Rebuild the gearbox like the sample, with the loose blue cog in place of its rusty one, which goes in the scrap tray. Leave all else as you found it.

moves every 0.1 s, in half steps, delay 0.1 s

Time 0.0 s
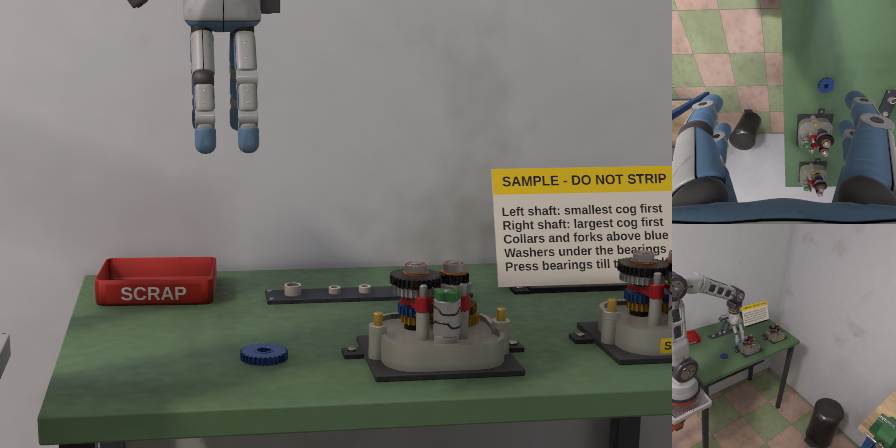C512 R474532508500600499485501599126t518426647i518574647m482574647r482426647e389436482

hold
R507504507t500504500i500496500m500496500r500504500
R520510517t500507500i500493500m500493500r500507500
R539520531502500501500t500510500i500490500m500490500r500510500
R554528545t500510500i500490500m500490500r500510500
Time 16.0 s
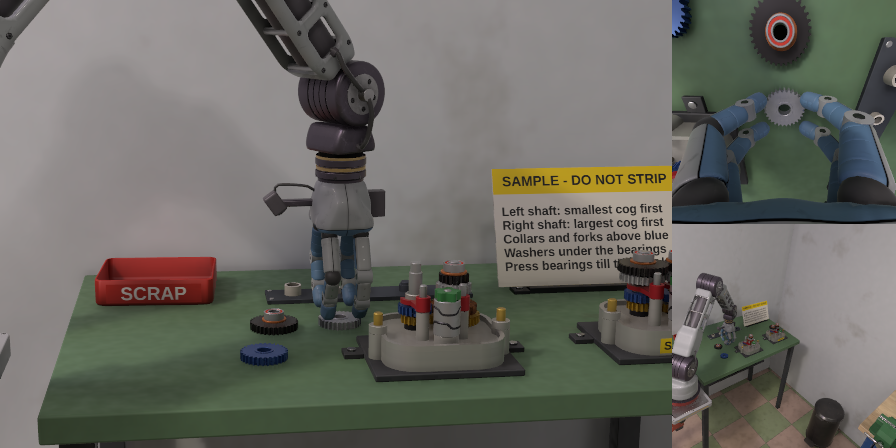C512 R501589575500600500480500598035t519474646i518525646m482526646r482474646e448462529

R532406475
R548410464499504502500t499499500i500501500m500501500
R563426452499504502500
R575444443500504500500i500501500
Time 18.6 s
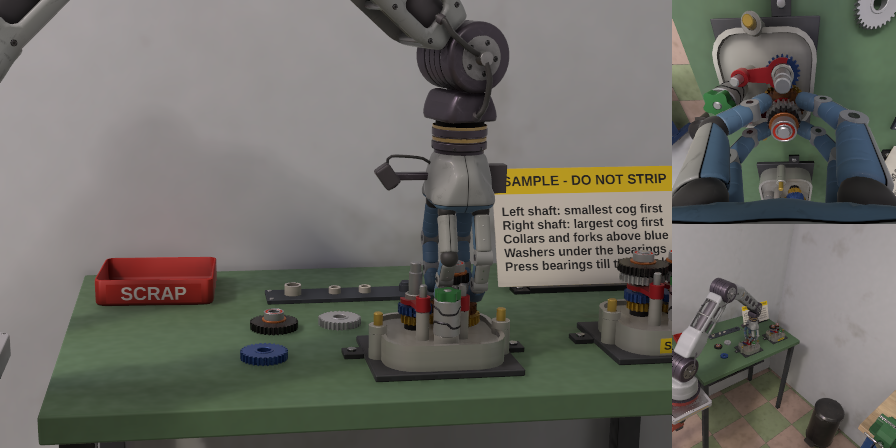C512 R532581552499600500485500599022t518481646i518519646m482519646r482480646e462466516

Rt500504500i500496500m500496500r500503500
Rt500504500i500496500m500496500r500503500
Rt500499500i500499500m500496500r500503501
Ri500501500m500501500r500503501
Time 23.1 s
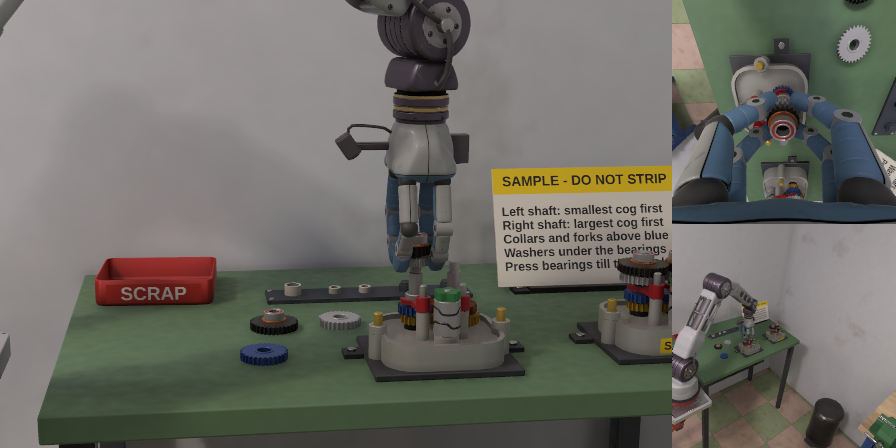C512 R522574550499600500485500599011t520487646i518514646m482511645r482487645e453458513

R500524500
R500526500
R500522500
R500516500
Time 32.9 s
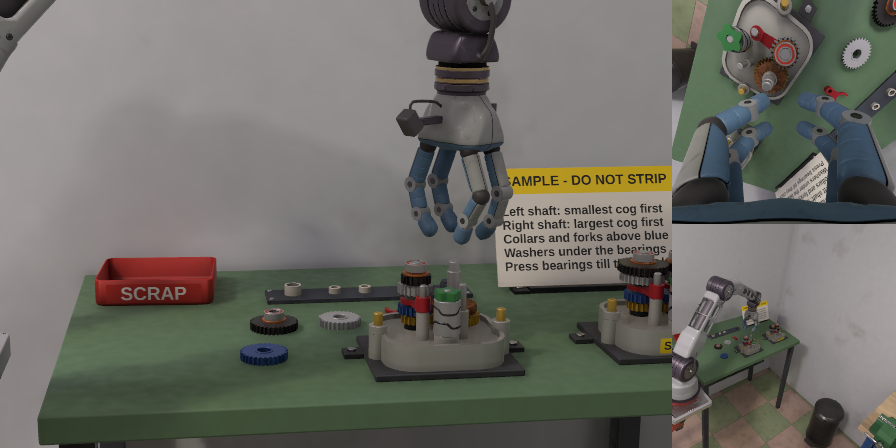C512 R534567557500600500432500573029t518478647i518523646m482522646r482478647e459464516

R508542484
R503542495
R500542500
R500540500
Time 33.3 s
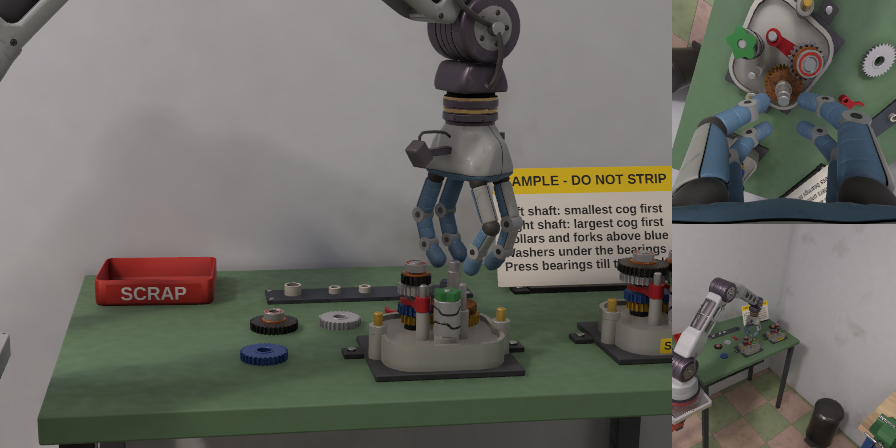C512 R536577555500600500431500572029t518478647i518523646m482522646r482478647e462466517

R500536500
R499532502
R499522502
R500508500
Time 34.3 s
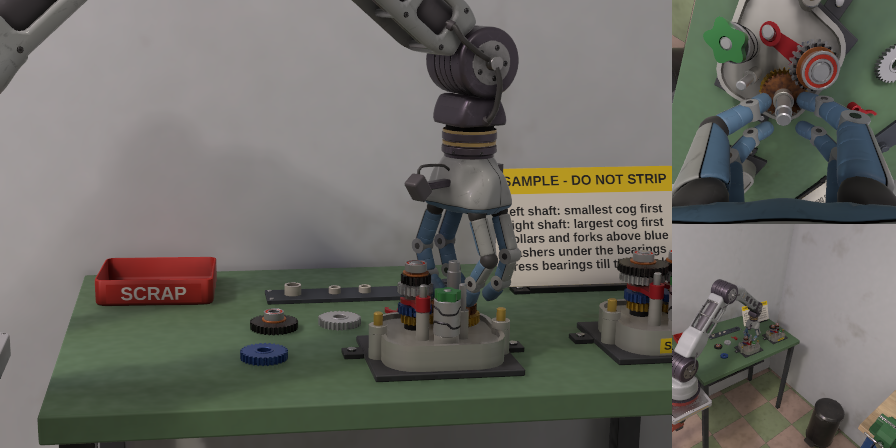C512 R536582555500600500431500572022t518482647i518520646m482518646r482482647e464469518

Rt500504500i500496500m500495500r500505500
Rt500501500i500496500
Rt500502499i500499500m500499500r500501500
Rt500506497i500493497m500494497r500506497
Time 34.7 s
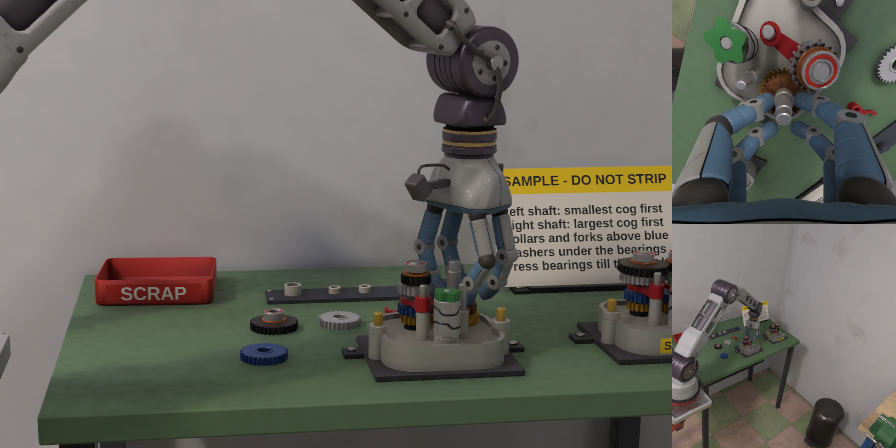C512 R536582555500600500431500572019t518483647i518518647m482515647r482486647e464469518

Rt500511496i500487495m500488495r500512495
Rt500513495i500484494m500486494r500515493
R500498500r500511495
R500484500i500484494r500507497
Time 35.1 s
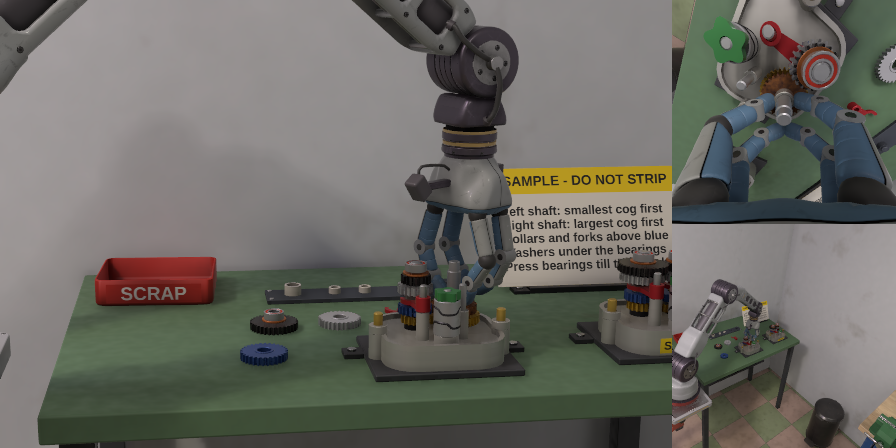C512 R536582555500600500431500572016t518485646i518517646m482506643r482494643e464469518

R500468500
R499456502
R499454502
R500452500
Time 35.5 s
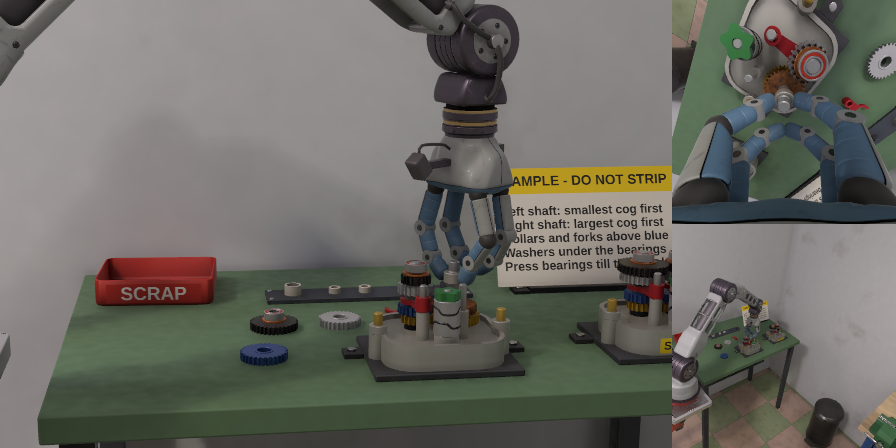C512 R536573555500600500431500572016t518485646i518517646m482506643r482494643e461466516

R496452500
R478456498
R454464495
R433480491
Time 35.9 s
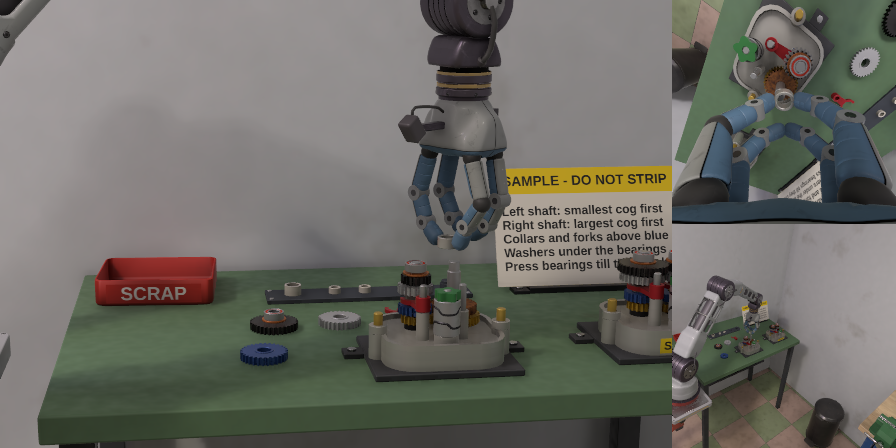C512 R529565554500600500431500572016t518485646i518517646m482506643r482494643e455460514

R416496488499498502500
R405506486
R400512487500496500500
R401522486
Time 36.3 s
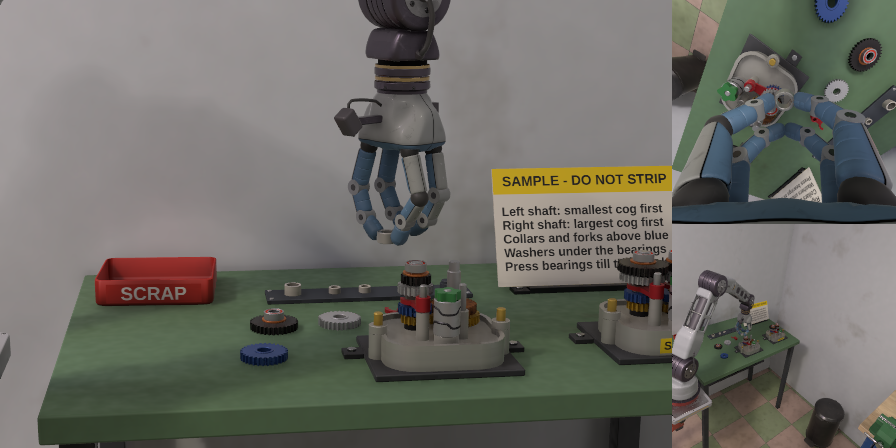C512 R512566551500600500430500571016t518485646i518517646m482506643r482494643e443451511

R407538487
R417560489499498502500
R428574491499496502500
R437574492
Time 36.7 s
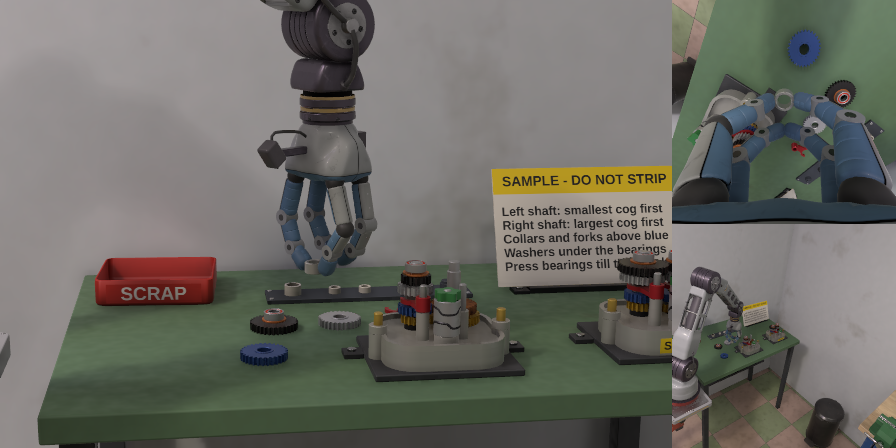C512 R494577549500600500428500570016t518485646i518517646m482506643r482494643e437448511

R444564491
R457548494502498501500
R470532495
R482516498
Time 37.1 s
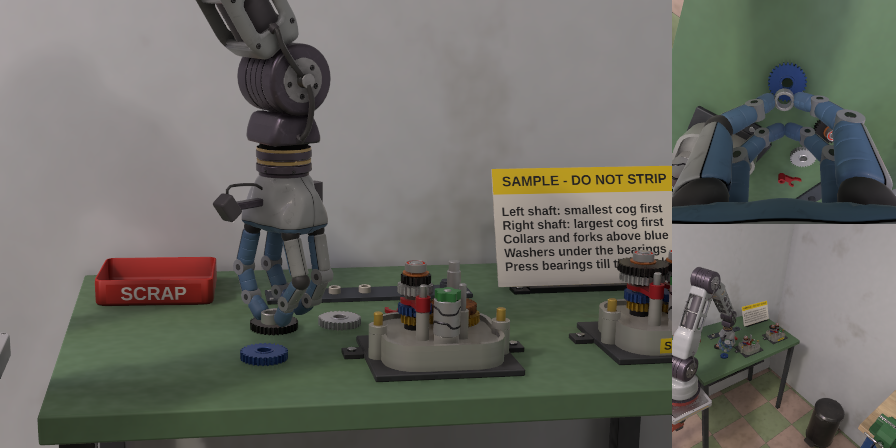C512 R484588548500600500427500569016t518485646i518517646m482506643r482494643e438450514

hold
hold
hold
R501506498
R502514497
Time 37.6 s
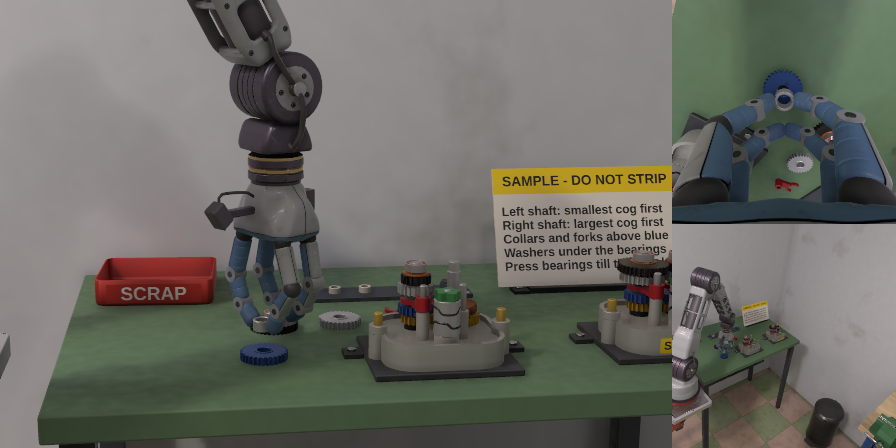C512 R483589547500600500427500569016t518485646i518517646m482506643r482494643e438450514

R501520498
R502520501
R500518500
R500514500
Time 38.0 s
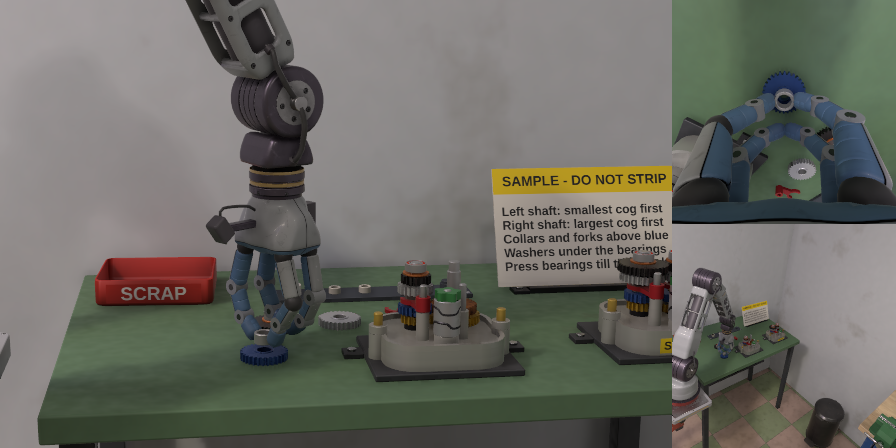C512 R484593547499600500427499569016t518485646i518517646m482506643r482494643e441452516

R500508500
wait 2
Rt500509497i500488496m500495498r500505498
R500498500t500503499i500496499m500498499r500502499
Rt500499500i500501500m500501500r500499500
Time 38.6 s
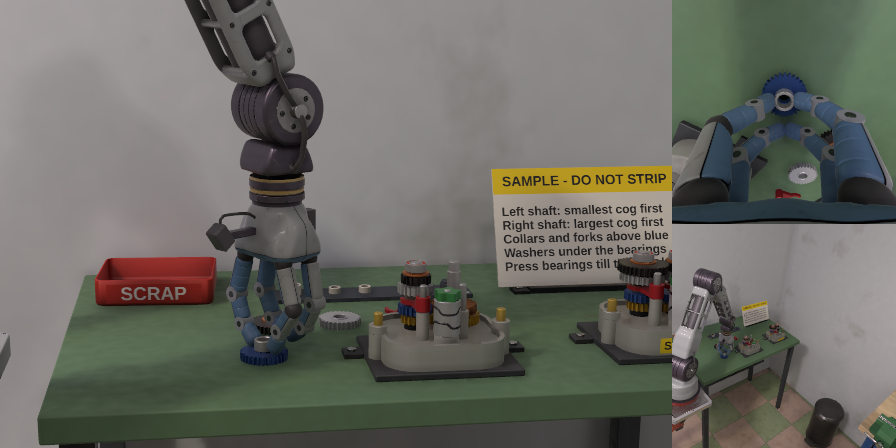C512 R484594547500600500427499569017t518484647i518517646m482507643r482494643e442452516

hold
Rt500499500m500501500r500499500
Rt500499500i500501500m500501500r500499500
Rt500497500i500503500m500503500r500497500
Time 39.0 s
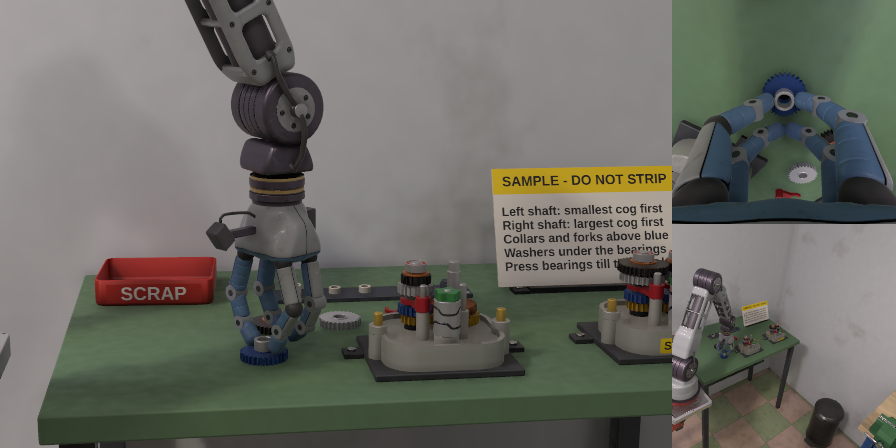C512 R484594547500600500427499569021t518482647i518519646m482508643r482493643e442452516

R500496500t500493500i500507500m500510502r500490502
R500480500t500491500i500510500m500516503r500484503
R503462499t500489500i500512500m500518503r500481503
R517440503t500489500i500512501m500518502r500482502
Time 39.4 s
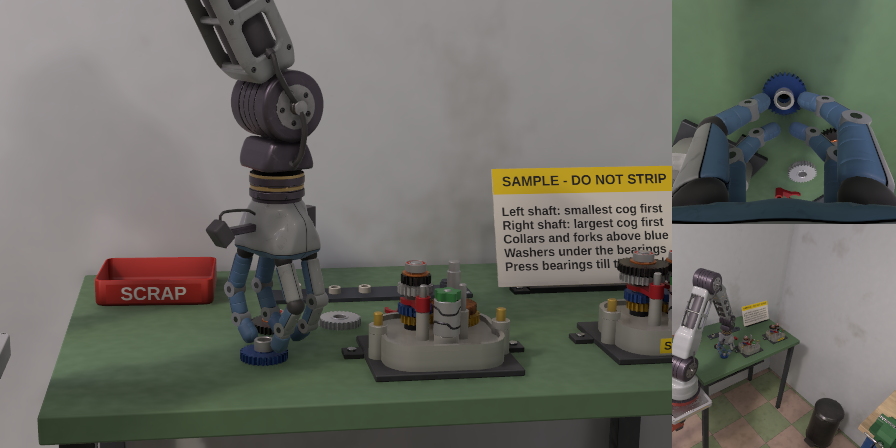C512 R484591547500600500427500569035t518475647i518526646m482519645r482482645e439450514

R536426506i500509500m500513501r500486501
R559422508i500505500
R574426510i500501500m500504500
R586436513i500499500
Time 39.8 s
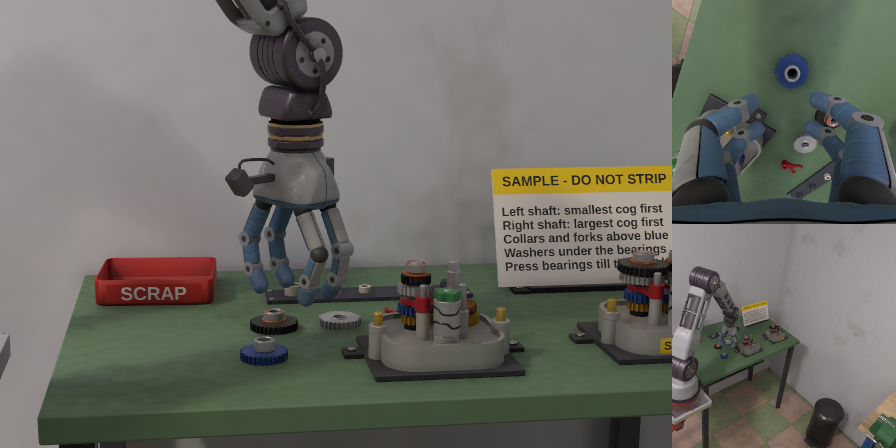C512 R495574549500600500427500569055t518466647i518536647m482534647r482466647e436448510

R595448514
R604468515
R608482515
R606490514
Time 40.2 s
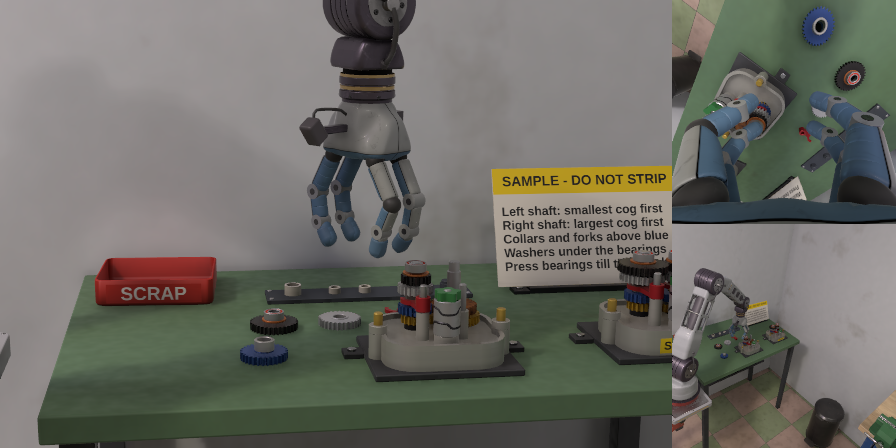C512 R513566552499600500427499569054t518465647i518535647m482535647r482465647e446453512

R598494513
R583508511
R565524509
R536536506
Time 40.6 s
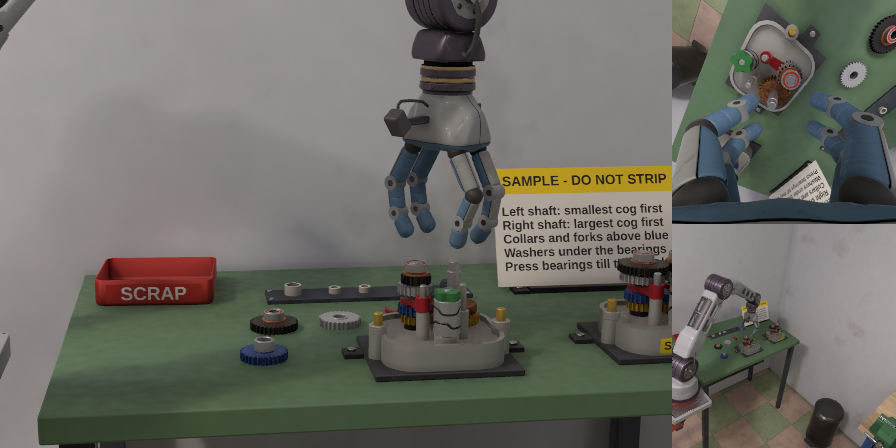C512 R532567554499600500428499569054t518465647i518535647m482535647r482465647e459463515

R512542503
R500542500
R498542499
R500542500
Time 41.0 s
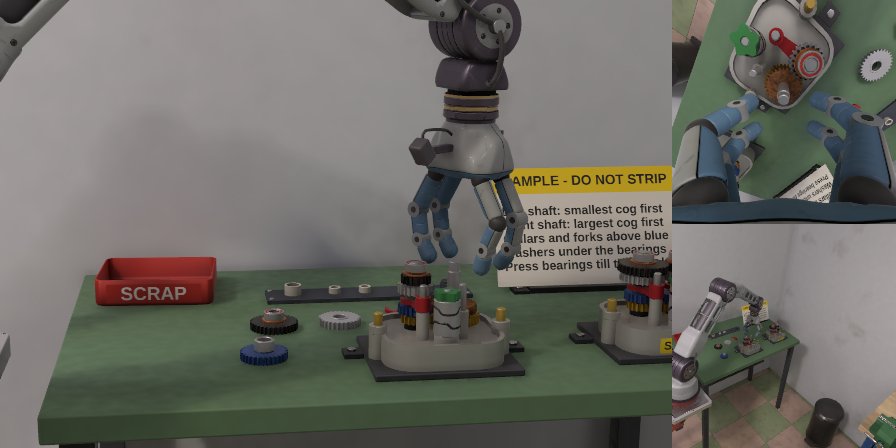C512 R535575555499600500428500569054t518465647i518535647m482535647r482465647e462467517

R500540500
R500538500
R500534500
R500520500
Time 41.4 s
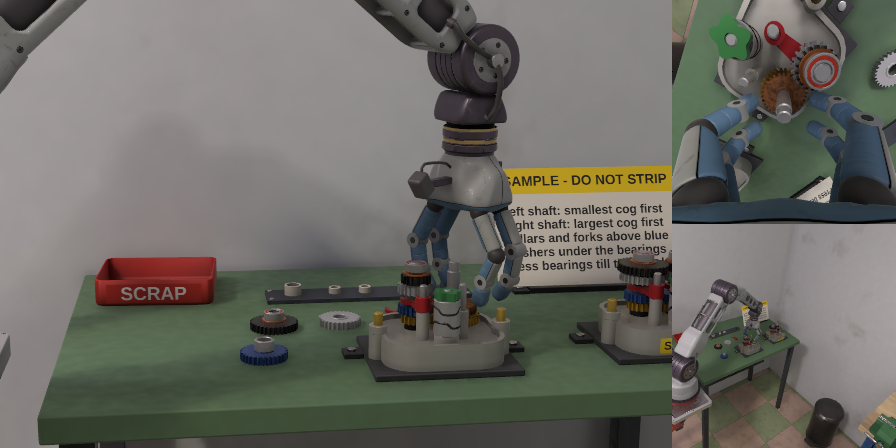C512 R536584555500600500427500569054t518465647i518535647m482535647r482465647e465470518

R500508500
hold
hold
Rt500502500i500498500m500498500r500502500
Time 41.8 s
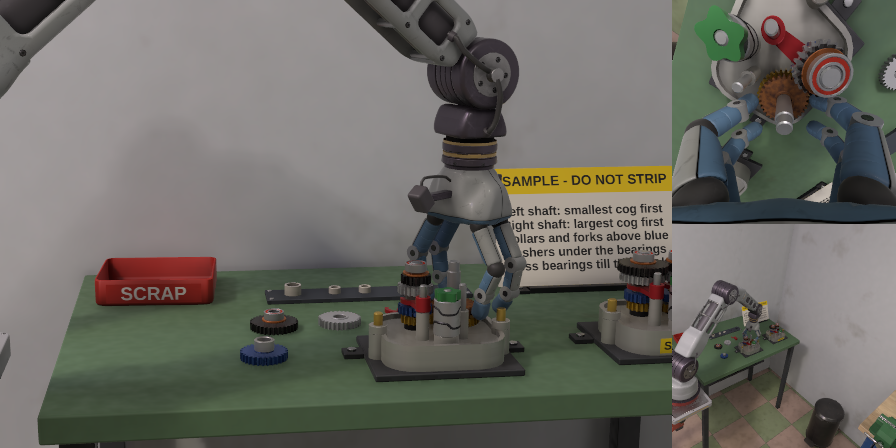C512 R536586555500600500427500569053t518466647i518535647m482535647r482465647e465470518

Rt500505500i500495500m500495500r500505500
Rt500506500i500495500
Rt500506500i500495500m500495500r500505500
Rt500501500i500499500m500495500r500505500
Rt500504499i500495499m500496499r500505499
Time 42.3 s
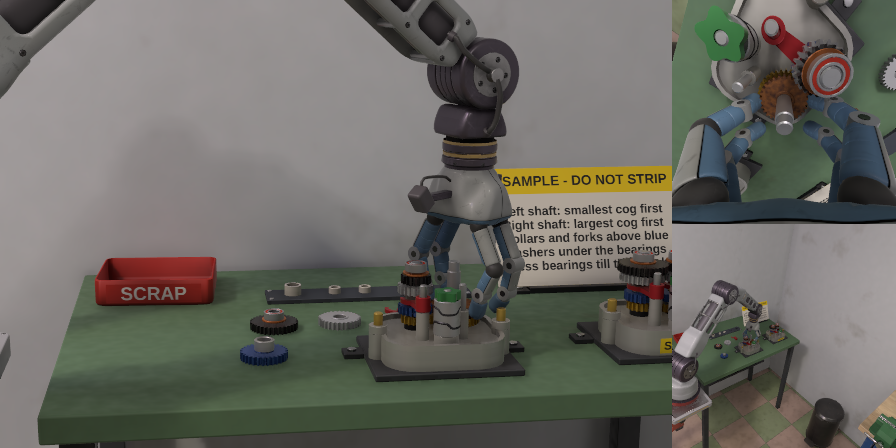C512 R536586555500600500427500569046t518470647i518532647m482529647r482471647e465470518

Rt500511497i500484496m500487496r500513496
Rt500518495i500475493m500479493r500521493
R500496500t500519494i500473492m500479493r500521493
R500482500t500521494i500471491m500484495r500516495
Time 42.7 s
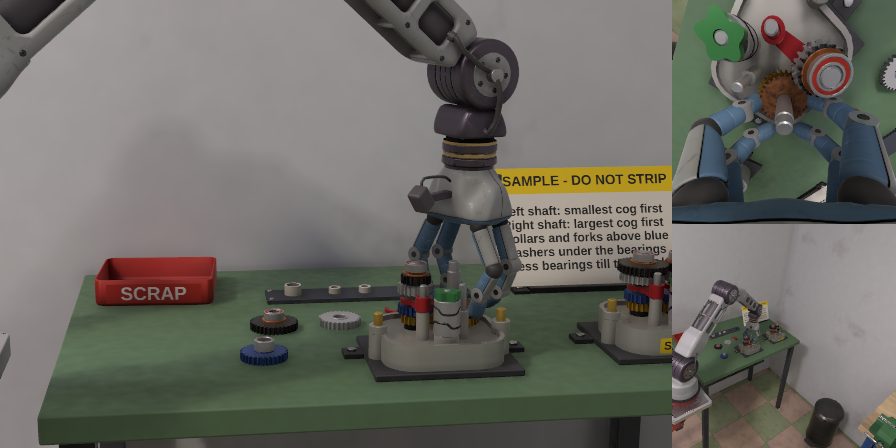C512 R536585555500600500427500569043t518471647i518530647m482511641r482489641e465470518

R500464500m500492498r500508498
R500452500t500518495i500476493m500500501r500500501
R500448500t500514496i500481495m500506502r500494502
R499448502t500511497i500485497m500509503r500491503
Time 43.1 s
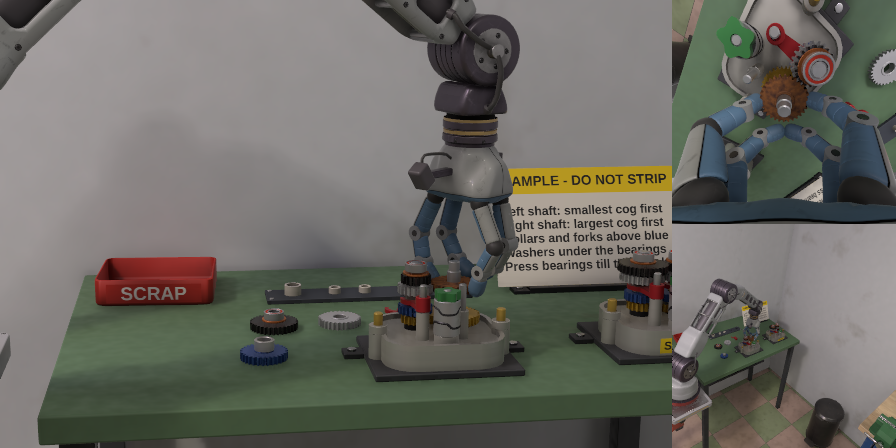C512 R536577555500600500428500569043t518472647i518530647m482508641r482492641e462467517

R496448502t501509498i500488498m500511504r500489504
R489446507500498500500t501507498i500490498m500510503r500490503
R474452515t500509498i500487497m500504501r500496501
R453470527500494500500t500512497i500482495m500496498r500504498
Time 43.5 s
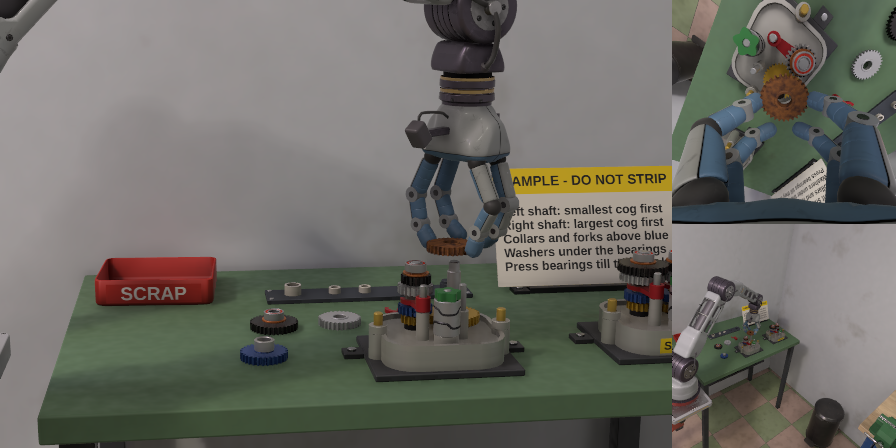C512 R532565557500600500427500568044t519471647i518531647m482519645r482482645e457462516

R434492539500490500500t500518495i500475492m500487495r500513495
R416504549500486500500t500520494i500471491m500485494r500515494
R405508554499486502500t500521494i500471491m500488496
R401512557499484502500t500517495i500475493m500498500r500502500
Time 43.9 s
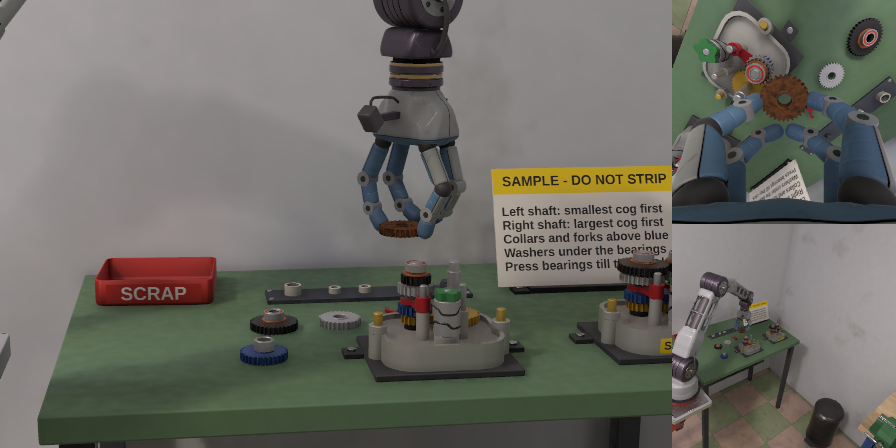C512 R513566568500600500420500560043t519472647i518531647m482506640r482494640e448457519

R404516556500484500500t500513497i500481495m500506503r500494503
R403518555500484500500t500511498i500484497m500509504r500491504
R404522553501486503500t500509498i500487497m500510503r500490503
R405522554501486503500t500508498i501489498m500509503r500491503
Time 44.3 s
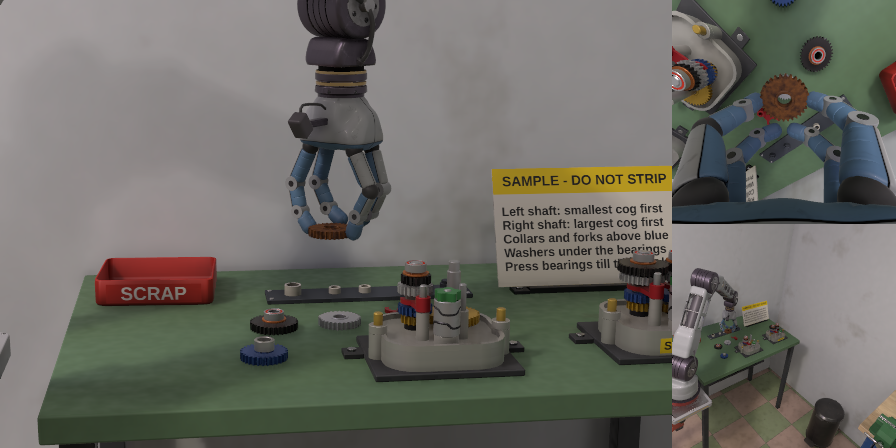C512 R493570579500600500414500551044t519471647i518531647m482515644r482485644e438454524

R405522554500484500500t500507498i501491498m500507502r500493502
R404522556500484500500t500506499m500506502r500494502
R404522556502484501500t500509498i501487497m500499500r500501500
R404522556502486501500t500513497i501481496m500493498r500507498
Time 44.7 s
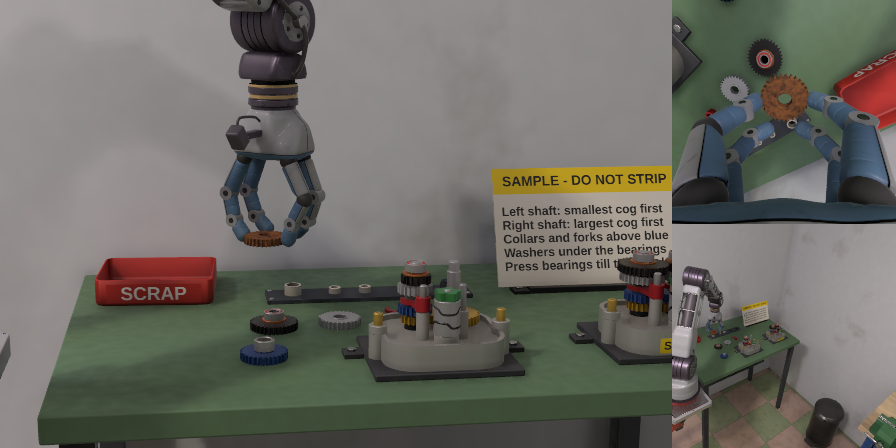C512 R472575591500600500409500541044t519471647i518531647m482520645r482480645e430453530

R405522554500486500500t500516495i501476493m500487495r500513495
R405522554499484502500t500515496i501479495m500491497r500509497
R407522555501484503500t500512497i501483496m500499500r500501500
R412524551502486501500t500509498i501486497m500507502r500494502
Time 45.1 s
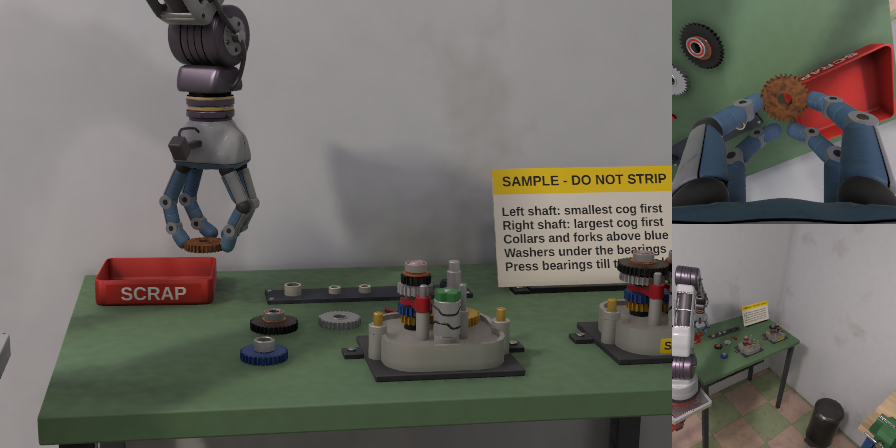C512 R455579601500600500405500532043t519472647i518531647m482510642r482490642e423454537

R421526545500488500500t500507498i501488498m500509503r500491503
R441526534500490500500i501490498m500508502r500492502
R462522524500492500500t500506499i501491499m500506502r500493502
R481512512t500507499i501490498m500503501r500497501
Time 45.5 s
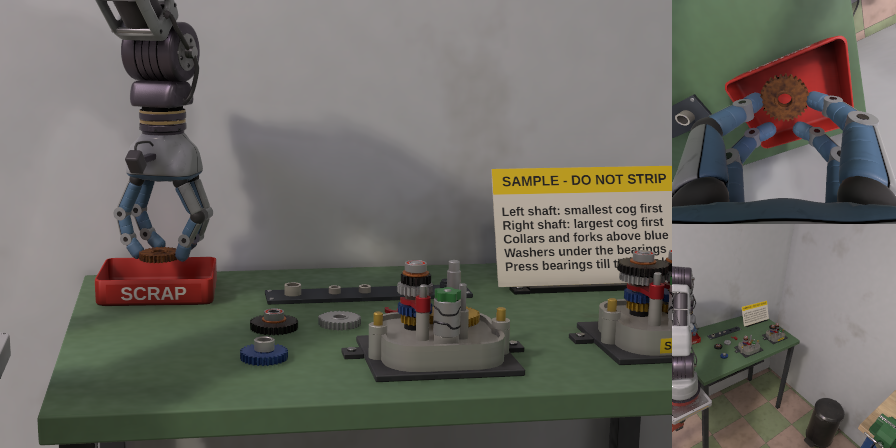C512 R442585608501600500403501524044t519471647i518531647m482520645r482481645e418457543

Rt500510497i501484496m500496499r500504499
R500498500501500503500t500514496i501478494m500490496r500510496
Rt500513496i502481495m500492497r500509497
Rt500512497i502483496m500497499r500503499
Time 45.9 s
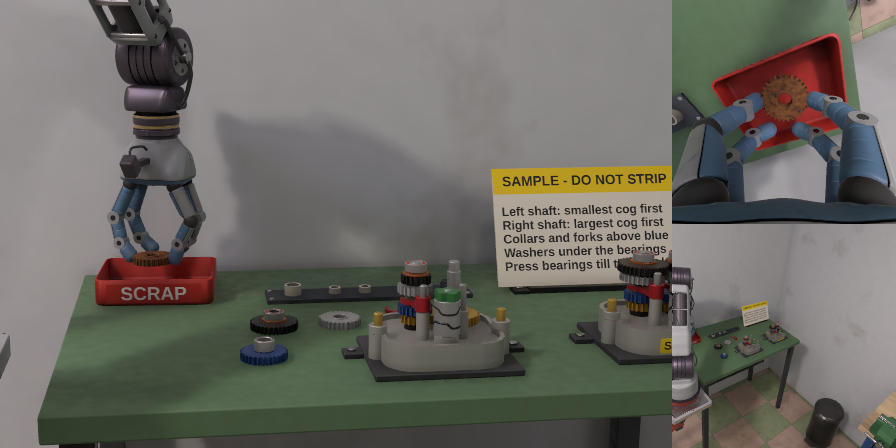C512 R441585609499600500403499524043t519472647i518531647m482513643r482487643e418457544

R500502500t500509498i502487497m500505502r500495502
R498516499t500507499i502489498m500507503r500493503
R497530498t500506499i502490498m500507502r500492502
R497538498i502491498m500506501r500494501
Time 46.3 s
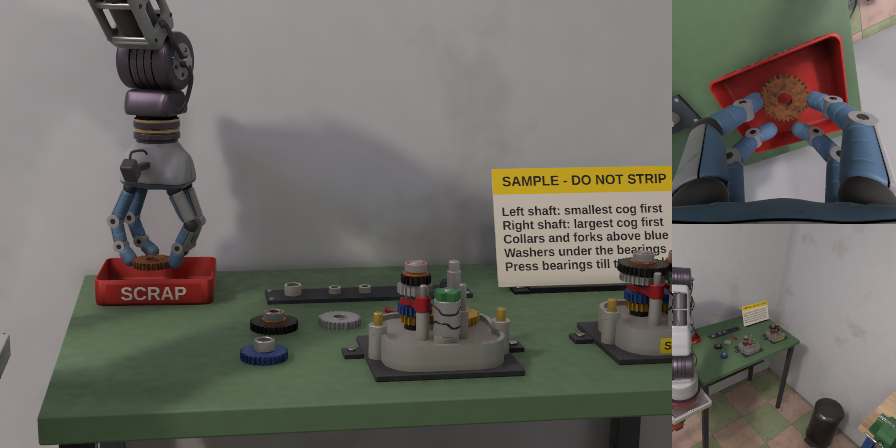C512 R440589609499600500403499524044t519471647i518531647m482519645r482482645e418459546

R499540497t500506499i502492499
R500534500t500508498i502489498m500500499r500501500
R500524500501500498500t500512497i502483496m500493498r500507498
R500512500t500517495i502475492m500485495r500515495
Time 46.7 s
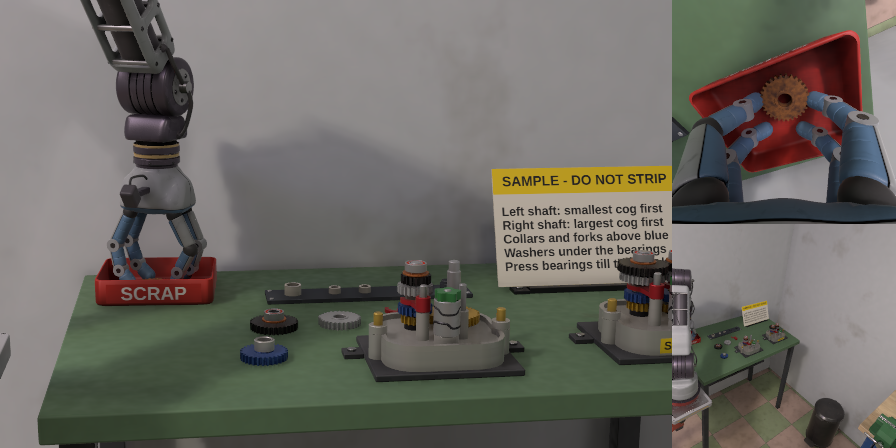C512 R440596609500600500403500524044t519472647i518531647m482520645r482480645e419462549

Rt500519494i502472491m500484494r500516494
Rt500517495i502475493m500491497r500509497
Rt500513496i502480495m500502501r500498501
Rt500509498i502487497
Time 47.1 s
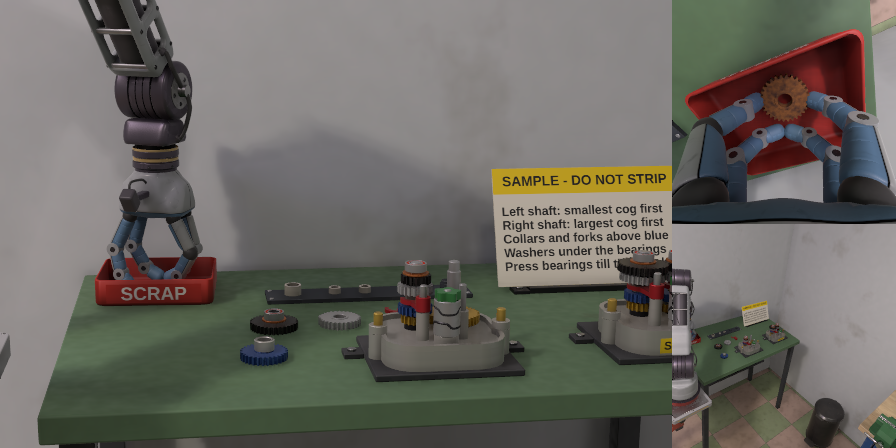C512 R440596609500600500403500524043t519472647i518531647m482508641r482492641e419462549

Rt500503499i501495499m500501500r500499500
R500500500t500499500i500500501m500498499r500502499
Ri500501500r500502499
Rm500499499
